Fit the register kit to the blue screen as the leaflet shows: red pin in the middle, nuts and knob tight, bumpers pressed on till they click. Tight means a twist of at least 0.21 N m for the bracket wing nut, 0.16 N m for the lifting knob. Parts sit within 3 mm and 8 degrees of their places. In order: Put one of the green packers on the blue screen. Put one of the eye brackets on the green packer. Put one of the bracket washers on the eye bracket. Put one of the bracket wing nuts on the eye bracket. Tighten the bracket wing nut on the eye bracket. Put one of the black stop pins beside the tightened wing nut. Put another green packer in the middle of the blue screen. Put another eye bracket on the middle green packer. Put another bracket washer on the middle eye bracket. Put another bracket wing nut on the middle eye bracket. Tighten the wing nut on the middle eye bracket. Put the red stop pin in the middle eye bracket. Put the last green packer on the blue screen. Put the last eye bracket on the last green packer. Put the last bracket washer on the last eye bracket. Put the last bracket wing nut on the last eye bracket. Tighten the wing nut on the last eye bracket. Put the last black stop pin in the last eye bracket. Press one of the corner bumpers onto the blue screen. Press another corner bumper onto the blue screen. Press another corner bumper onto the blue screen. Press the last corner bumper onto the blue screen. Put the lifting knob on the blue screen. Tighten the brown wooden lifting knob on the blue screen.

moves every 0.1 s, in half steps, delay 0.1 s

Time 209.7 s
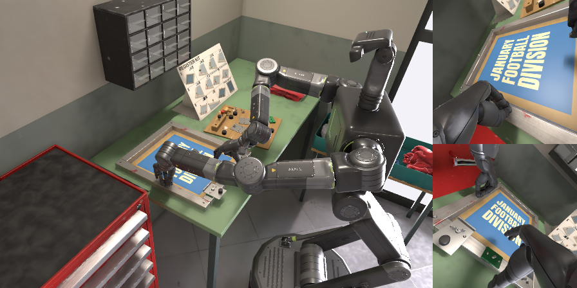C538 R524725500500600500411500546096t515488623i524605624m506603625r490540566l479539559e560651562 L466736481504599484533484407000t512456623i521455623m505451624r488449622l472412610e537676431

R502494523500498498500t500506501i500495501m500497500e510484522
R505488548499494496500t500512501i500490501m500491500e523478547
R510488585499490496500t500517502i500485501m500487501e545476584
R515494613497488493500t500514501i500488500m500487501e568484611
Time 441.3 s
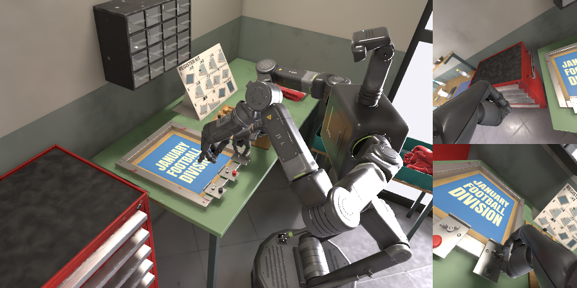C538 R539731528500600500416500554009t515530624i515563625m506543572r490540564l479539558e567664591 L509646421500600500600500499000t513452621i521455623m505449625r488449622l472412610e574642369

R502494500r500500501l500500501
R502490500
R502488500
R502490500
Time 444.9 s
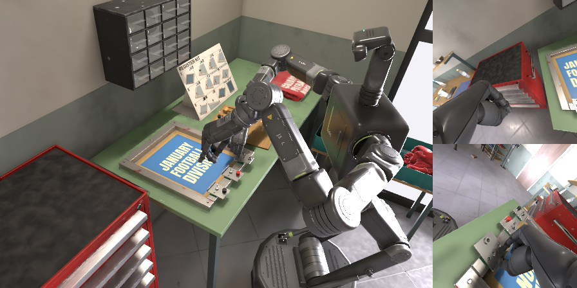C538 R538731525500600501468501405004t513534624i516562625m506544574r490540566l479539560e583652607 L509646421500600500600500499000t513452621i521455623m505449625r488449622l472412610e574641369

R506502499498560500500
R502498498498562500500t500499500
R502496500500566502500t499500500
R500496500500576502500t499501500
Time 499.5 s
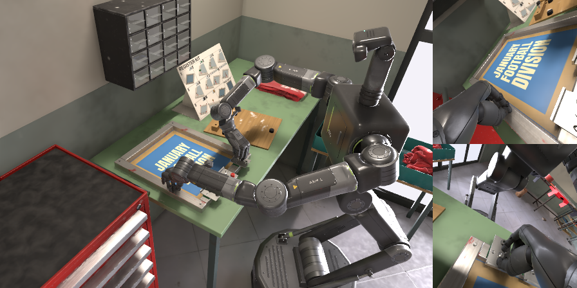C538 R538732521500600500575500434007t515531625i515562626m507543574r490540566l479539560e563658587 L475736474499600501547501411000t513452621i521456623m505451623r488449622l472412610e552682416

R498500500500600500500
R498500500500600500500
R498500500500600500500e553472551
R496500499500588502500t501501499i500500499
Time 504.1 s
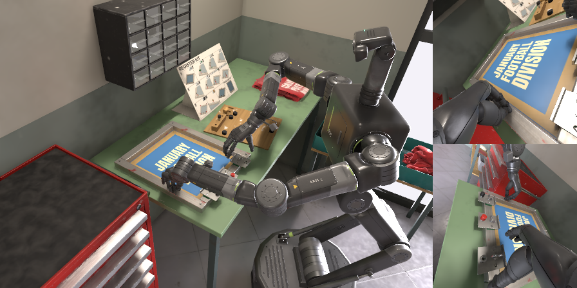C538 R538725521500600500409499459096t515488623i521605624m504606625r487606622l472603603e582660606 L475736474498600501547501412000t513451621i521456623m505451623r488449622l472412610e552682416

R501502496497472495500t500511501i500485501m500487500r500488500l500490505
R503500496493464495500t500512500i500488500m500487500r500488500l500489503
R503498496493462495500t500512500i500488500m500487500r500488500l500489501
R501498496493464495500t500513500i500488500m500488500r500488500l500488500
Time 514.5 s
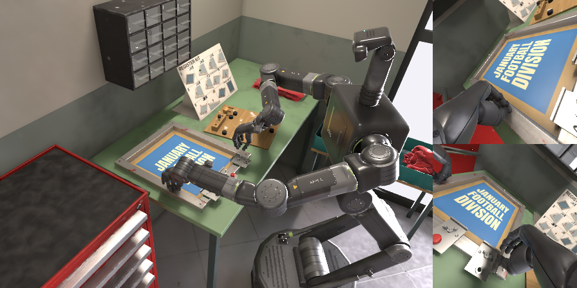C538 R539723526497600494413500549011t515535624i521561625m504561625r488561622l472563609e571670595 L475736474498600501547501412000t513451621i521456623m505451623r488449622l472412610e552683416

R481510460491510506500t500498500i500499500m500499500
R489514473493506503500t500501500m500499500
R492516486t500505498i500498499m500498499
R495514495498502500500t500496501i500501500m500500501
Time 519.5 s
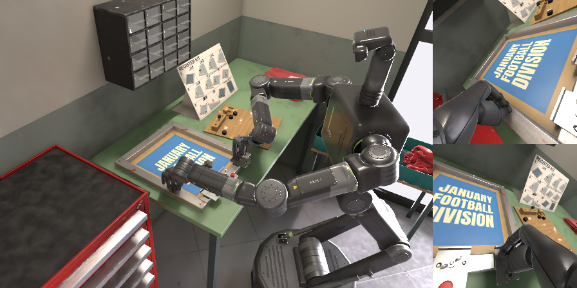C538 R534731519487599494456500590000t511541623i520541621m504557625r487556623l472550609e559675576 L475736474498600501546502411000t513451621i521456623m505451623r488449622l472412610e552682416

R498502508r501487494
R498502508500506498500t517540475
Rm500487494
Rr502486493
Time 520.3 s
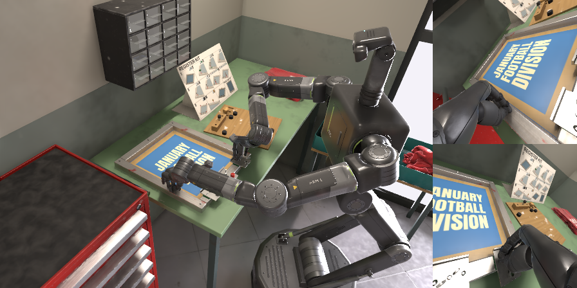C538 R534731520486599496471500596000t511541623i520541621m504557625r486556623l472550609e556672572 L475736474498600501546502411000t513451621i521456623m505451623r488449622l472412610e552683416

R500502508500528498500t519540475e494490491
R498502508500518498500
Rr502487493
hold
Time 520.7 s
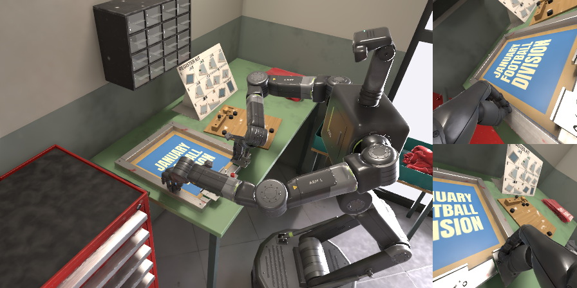C538 R534731520485599498487500599000t511540623i520541621m504557626r488557623l472550609e555669570 L475736474499600501546502411000t513451621i521456623m505451623r488449622l472412610e552683416

hold
R499502504498492498500t511522491i499494497m500493498r500493497e500484502
R498500500500484498500t500499500i500499500m500499500r500500501e496468501
R496500499500486498500i500501500m500501500r500501500l500501500
R496500499500494498500t500499500i500502500m500502500r500502500l500502500
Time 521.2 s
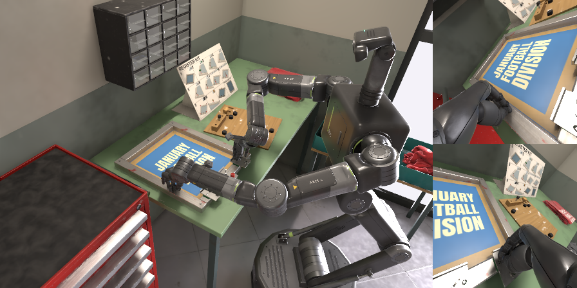C538 R534731520486599498482500598000t510539623i521542622m504557626r488558623l472550609e554666570 L475736474498600501546502411000t513451621i521456623m505451623r488449622l472412610e552682416

R498498500t501499500i500503500m500503500r500503500l500503500e498488500
R498494502t502498500i500503500m500503500r500503500l500504500e498480502
R498488502t503494500i501513502m500506499r500505500l500511500e496472499
R496482499t504494501i501515503m500504500r500503499e496470497
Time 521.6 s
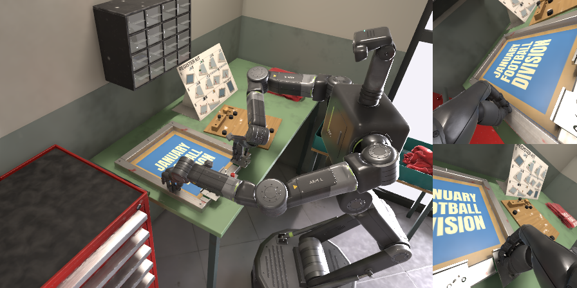C538 R534731520487599497479500598000t510537623i521544621m504560626r488561623l472553609e554663569 L475736474498600501547501411000t513451621i521456623m505451623r488449622l472412610e552682416

R496476499t504496501i500514503m500501500e496460497
R498470502500494500500t503498501i500508502l500505500e500454502
R507476518501470496500i500504501e511452527
R518486534504442491500e525454558
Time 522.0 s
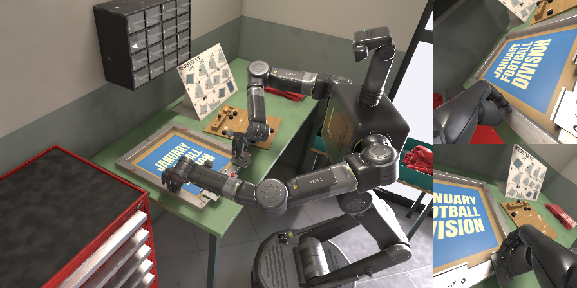C538 R534726520486599497478500598015t514532624i521560625m504563626r488563622l472563609e553656569 L475736474498600501547501411000t513451621i521456623m505451623r488449622l472412610e552682416

R523492547507424487500e538458575
R523492547507420487500e549470583
R524492545509420487500e558480589
R523492541510426490500r500499500
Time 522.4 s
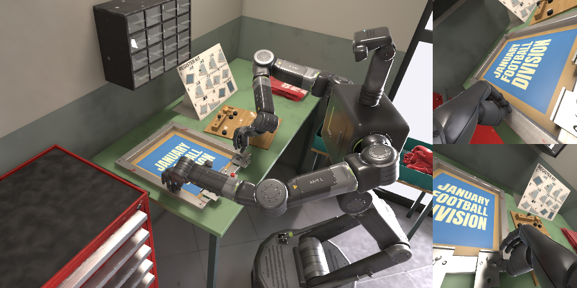C538 R538724527495600496439500579016t515531625i521561625m504563626r488563622l472565609e560648581 L475736474498600501547501412000t513451621i521456623m505451623r488449622l472412610e552683416

R515494527507450493500
hold
hold
R496500497500500500500
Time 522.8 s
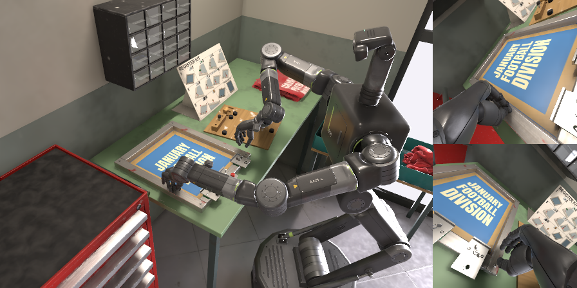C538 R542723534500600500415500553016t515531625i521561625m504563626r488563622l472565609e568646593 L475736474498600501547501412000t513451621i521456623m505451623r488449622l472412610e552682416

hold
hold
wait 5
Rt500499500i500503501
Rt500491502i500512503m500505501r500497498l500499500
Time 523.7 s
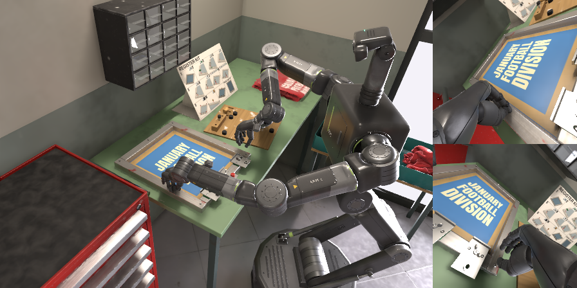C538 R542723533500600500415500553016t515531625i521561625m504563626r488563622l472565609e568646593 L475736474498600501547501412000t513451621i521456623m505451623r488449622l472412610e552682416

Rt500476502i501525503m501519503r501483486l503489495
Rt500464500i502536499m502531502r502478467l506478481
Rt500466497i502530497m502535499r502482452l507475462
Rt500478496i501520496m502526497r501494461l505487461
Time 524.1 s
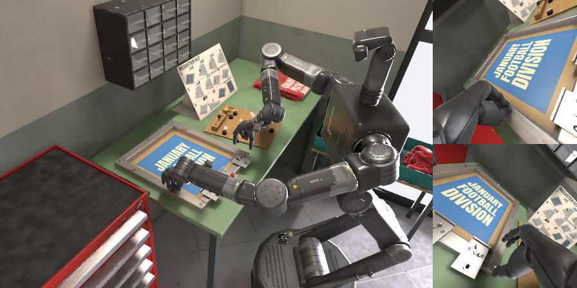C538 R542723533500600500415500553071t515503627i523593628m505587629r489542598l476547597e568646593 L475736474498600501547501412000t513451621i521456623m505451623r488449622l472412610e552682416

Rl500497471
Ri500503499r500500496l500500489
Rr500500498
R492496509t500504501i500495501m500495500r500501498l500500497 L505526493
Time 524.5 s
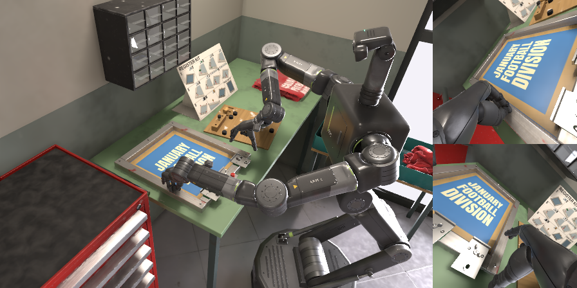C538 R542723533500600500415500553096t515488623i523606624m506606626r490539568l479539562e568646593 L475736474498600501547501412000t513451621i521456623m505451623r488449622l472412610e552682416

R484488528t500510501i500489501m500490500r500501498 L505504493
R474482558t500512501i500488501m500489500 L505482493
R464484589t500513500i500489500m500489500 L505462495
R457490614t500511500i500489500m500488500e597498578 L502434498e500488492
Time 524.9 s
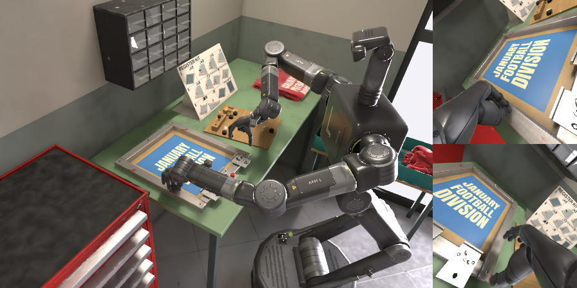C538 R538721541500600500415501553081t515499624i523594626m506596626r490540566l478539559e573645598 L475735473500600500546500411000t513451621i521455623m505450625r488449622l472412610e552682415

R454494630t500512500i500489500m500488500e604506573 L504412501e493460484
R451496637t500514500i500489500m500488500e604524565 L511398486502492500500e496452458
R449496637t500512500i500489500m500488500 L526390458500476500500e508448418
R447496636t500510500i500488500m500488500 L544392433500462498500e525460395
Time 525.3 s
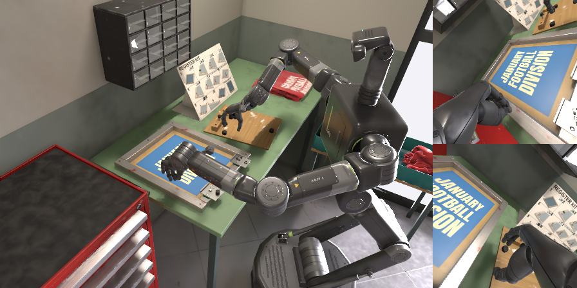C538 R529720566501600499415501553051t515514624i523580626m506581626r490540566l478539559e592647612 L476718472499600500549500413000t513451621i521455623m505450625r488449622l472412610e551676411

R449490629t500509500i500489500m500489500 L551390424500456498500e533456394
R455488618t500504500i500494500m500494500 L552390422502454500500
R462490601t500503500i500497500m500496500 L551390424500454500500
R471496576i500498499m500498499 L551390426500454498500
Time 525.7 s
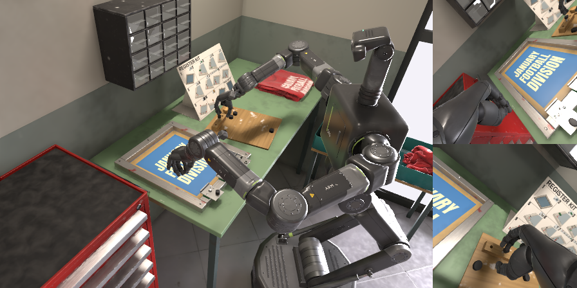C538 R519719590501600499415501553031t515523624i523569626m506569626r490540566l478539559e605650617 L486697458499600500572501431000t513451621i521455623m505450625r488449622l472412610e557667390

R482506550t501507499i500495499m500495499r500500498l501500499 L549388426500454498500
R491510527t501501500i500499500m500499500r500500499l501500500 L541406437500462498500
Rt500501500i500501500m500501500r500500501 L526446460500478498500
Rr500500501l500500501
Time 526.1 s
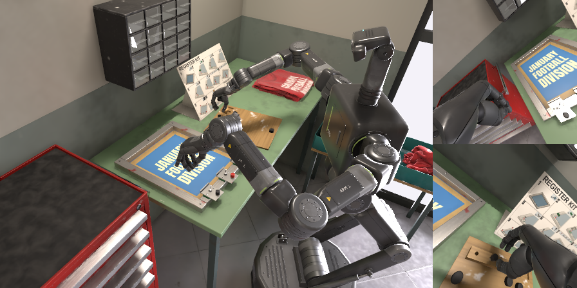C538 R515720600500600499415501553024t515527624i523566625m506566625r490540565l479539559e607651618 L494678446499600500588501453000t513451621i521455623m505450625r488449622l472412610e563658379

hold
hold
R502498498
L502498498
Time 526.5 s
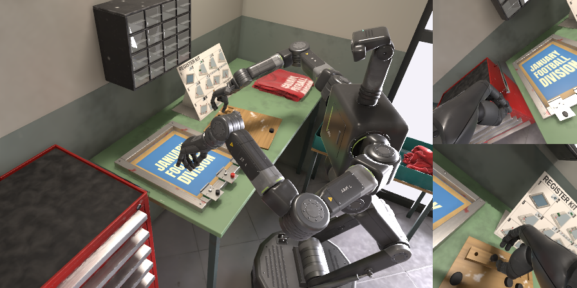C538 R515720600500600500415501553027t515526624i523567625m506568625r490540566l479539560e606651618 L494678445500600500589500454000t513451621i521455623m505450625r488449622l472412610e564657378

L503498496
R507496497 L501498494
hold
R505496497
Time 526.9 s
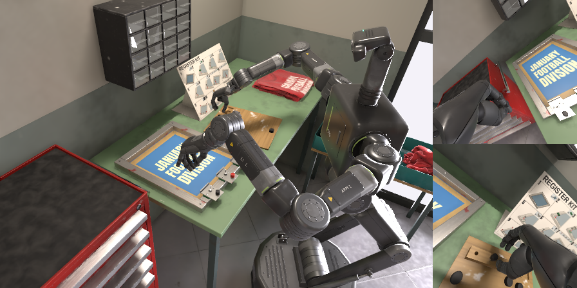C538 R516720600500600500415500553027t515526624i523567625m506568625r490540566l479539560e607651618 L494678445500600500589500454000t513451621i521455623m505450625r488449622l472412610e564657378

hold
hold
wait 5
R500516498 L520458469500482500500
R500536498 L538416442500466500500e526454468
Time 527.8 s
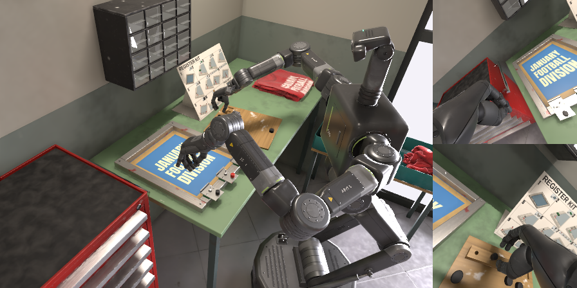C538 R516720599500600500415500553027t515526624i523567625m506568625r490540566l479539560e607651618 L494678445500600500589500454000t513451621i521455623m505450625r488449622l472412610e564657378

R500542498 L551386424500454502500
R503534496 L553388425500454500500
R502522498 L551388424500454500500
R502516498 L549394428500456500500
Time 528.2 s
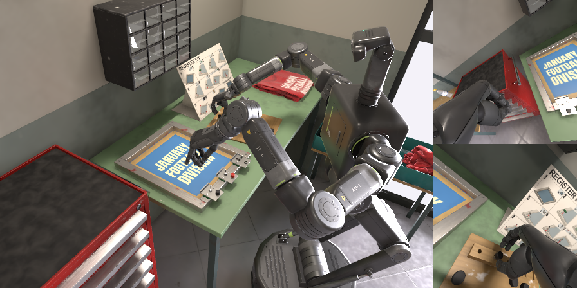C538 R516727599500600500415500553027t515526624i523567625m506568625r490540566l479539560e605652618 L502660433499600500598501478000t513451621i521455623m505450625r488449622l472412610e569648372

R500510500 L534428452498470500500
R500508498 L517466477
L503494494
L500500498500500498500
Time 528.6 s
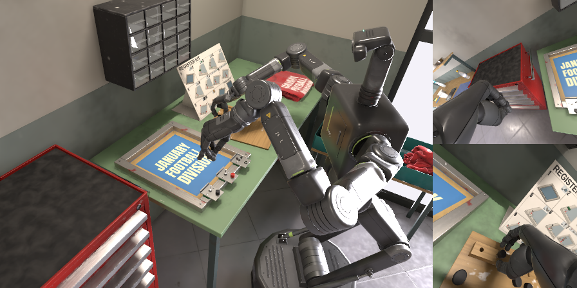C538 R516730599500600500415500553027t515526624i523567625m506568625r490540566l479539560e604653617 L509646423499600500600501499000t513451621i521455623m505450625r488449622l472412610e573641370

hold
R502496498 L502498498
hold
hold
Rt500503500i500499500m500498500
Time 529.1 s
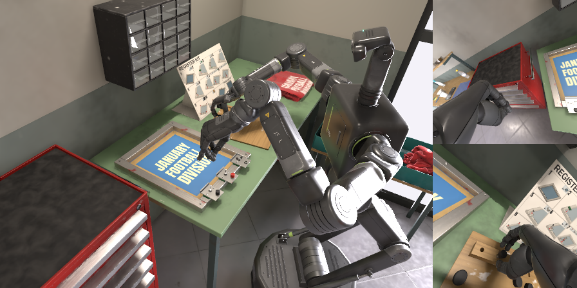C538 R516730599500600500415500553027t515526624i523567625m506568625r490540566l479539560e604653617 L509646423500600500600500499000t513451621i521455623m505450625r488449622l472412610e572641370

Rt500505500i500496500m500496500
Rt500505500m500496500
Rt500505500i500496500m500496500
Rt500504500i500496500m500496500
Rt500504500m500496500
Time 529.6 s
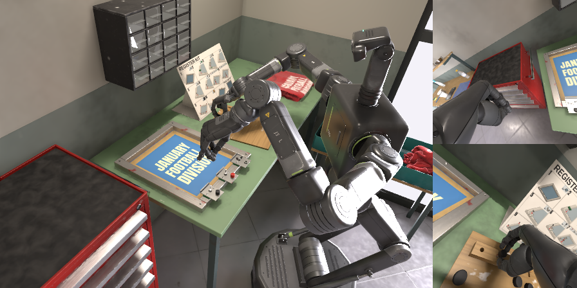C538 R516730599500600500415500553017t515531624i523564625m506564625r490540566l479539560e604653617 L509646423500600500600500499000t513451621i521455623m505450625r488449622l472412610e572641370

Rt500504500i500496500m500496500
Rt500499500i500501500m500495500
Rt500503499i500499500m500499500
Rt501508498i500498499m500499499r500500499l500500499
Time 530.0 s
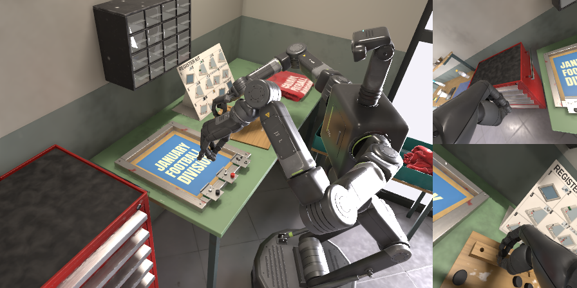C538 R516730599500600500415500553013t515533625i524561625m506560626r490540566l479539560e604653617 L509646423500600500600500499000t513451621i521455623m505450625r488449622l472412610e572641370

Rt501511497i500496499m500499498r500500497l501500497
Rt500508498i500497499
Rm500496498r500500497
Ri499496499r500500497l501500497
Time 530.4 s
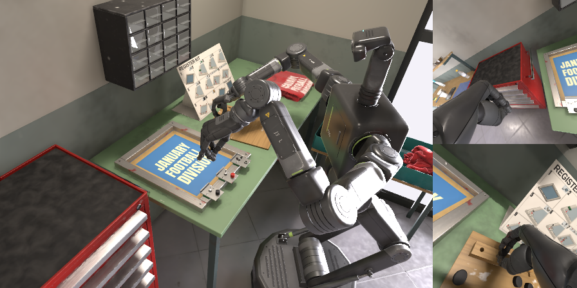C538 R516730599500600500415500553011t515535624i524561625m506561625r490540564l479539557e604653617 L509646423500600500600500499000t513451621i521455623m505450625r488449622l472412610e572641370

Rt501507498
Rr500500497
R500498500t501508498r500500497l500500498
Rl500500498
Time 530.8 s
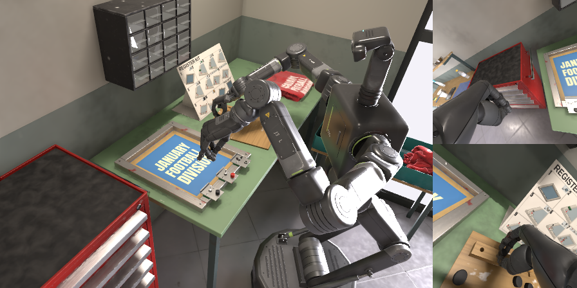C538 R516730599500600500415500553011t515535624i524561625m507560625r490540561l479539555e604653617 L509646423500600500600500499000t513451621i521455623m505450625r488449622l472412610e572641370

Rr500501497
Rt501509497l500501498
hold
Ri499496499r499501499
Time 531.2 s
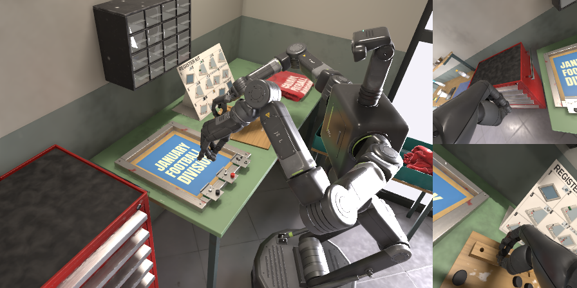C538 R516730599500600500415500553011t515535624i524561625m507560625r490540557l479540552e604653617 L509646423500600500600500499000t513451621i521455623m505450625r488449622l472412610e572641370

R502484500t501509497i499495498l500501499
R502462500r500502499
R502436488t501510497m499496498l500501500
R505416466l500501500e506480501
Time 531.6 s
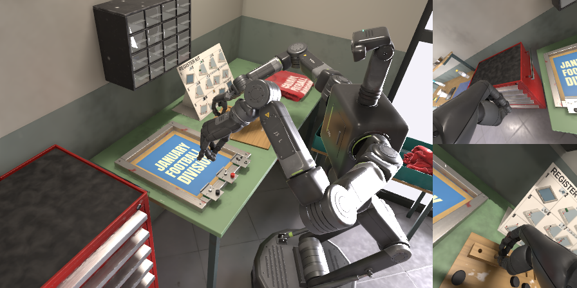C538 R516726599500600500415500553010t515535624i524561625m507560625r490542556l478541551e605653618 L509646423500600500600500499000t513451621i521455623m505450625r488449622l472412610e572641370

R507422430e489474496
R510448394m500496499e462474485 Le502496500
R515480369e439480476
R515492358e421482464
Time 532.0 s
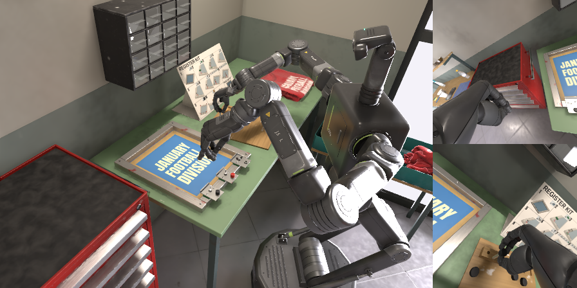C538 R517714585500600500415500553010t515535624i524561625m506560625r490543556l478542551e603648617 L509646423500600500600500499000t513451621i521455623m505450625r488449622l472412610e573641370

R515496358e415478457
R515498358e403478442
R517500361e401482432
R518498357e398484419
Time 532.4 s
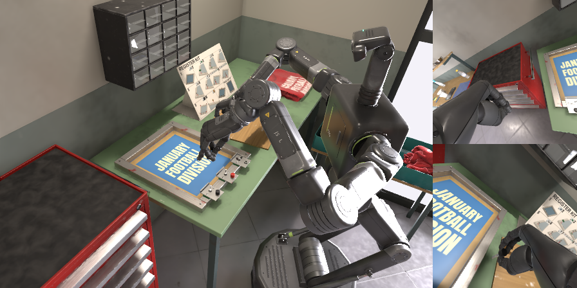C538 R520714558500600500415500553010t515535624i524561625m506559625r490543556l478542551e587645609 L509646423500600500600500499000t513451621i521455623m505450625r488449622l472412610e573641370

R516498367e407488415
R513496380e419490415
R511498402e435492424
R511498423
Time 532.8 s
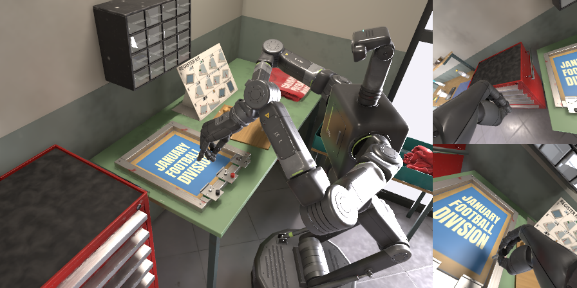C538 R522714533500600500415500553010t515535624i524561625m506559625r490543556l478542551e569642593 L508646423500600500600500499000t513451621i521455623m505450625r488449622l472412610e573641370

R508502447
R506510469
R503512484
hold
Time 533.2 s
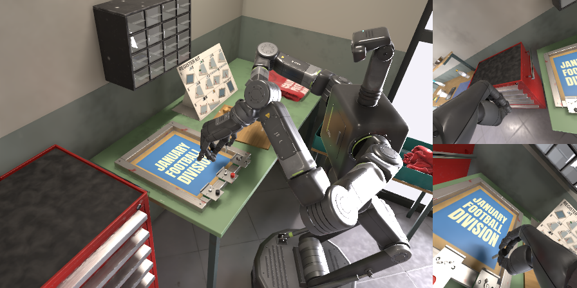C538 R523715523500600500415500553010t515535624i524561625m506559625r490543556l478542551e562642583 L509646423500600500600500499000t513451621i521455623m505450625r488449622l472412610e573641370

hold
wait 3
R502500502
hold
hold
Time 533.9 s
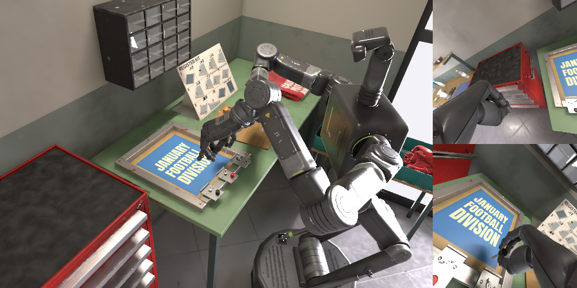C538 R523716523500600500415500553010t515535624i524561625m506559625r490543556l478542551e561643583 L509646423500600500600500499000t513451621i521455623m505450625r488449622l472412610e573641370

R504498503
hold
hold
hold
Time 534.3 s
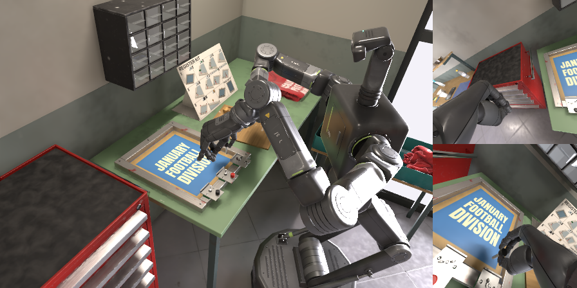C538 R523716523500600500415500553010t515535624i524561625m506559625r490543556l478542551e561643583 L509646423500600500600500499000t513451621i521455623m505450625r488449622l472412610e573641370

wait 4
R521498496502500502500
R541498490503500505500
R554498484
R552498484503500505500t500509497i498494498
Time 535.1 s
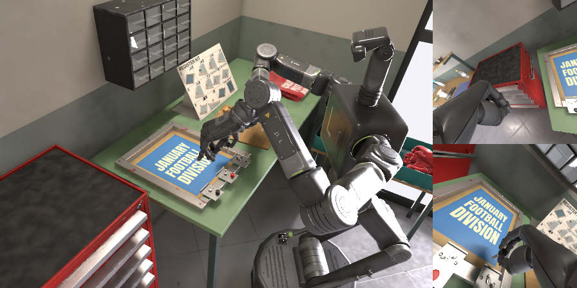C538 R527716522499600501415499553010t515535624i524561625m506559625r490543556l478542551e561643582 L509646423500600500600500499000t513451621i521455623m505450625r488449622l472412610e573641370

R550498485501500504500
R547500487501500504500e489498482
R543500488501500504500
R541500488
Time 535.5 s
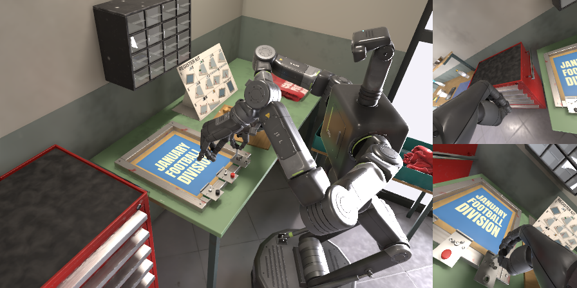C538 R536716519496600502415496553010t515535624i523561625m506559625r490543556l478542551e559644579 L509646423500600500600500499000t513451621i521455623m505450625r488449622l472412610e573641370

R536500491502500502500
R532500492502500502500
R527500495
R524502494
